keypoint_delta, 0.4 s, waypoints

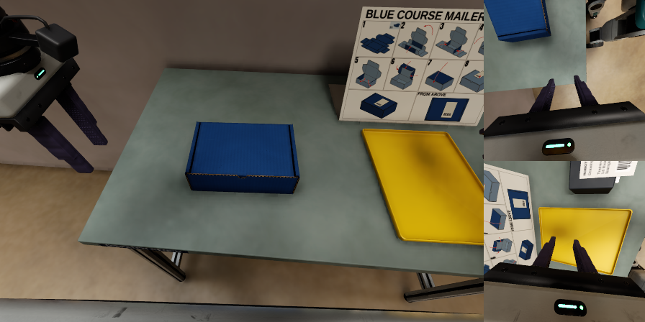R 515 349 299, 1 94 34, -17 33 -93, 46. L -264 305 242, 1 100 0, -4 0 -100, 50. Base. Head 2 54. Camera 497, 0 81 59, 100 0 0

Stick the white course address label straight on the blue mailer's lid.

R605501487478494509507499509 L500500500501500500501500500 E500499
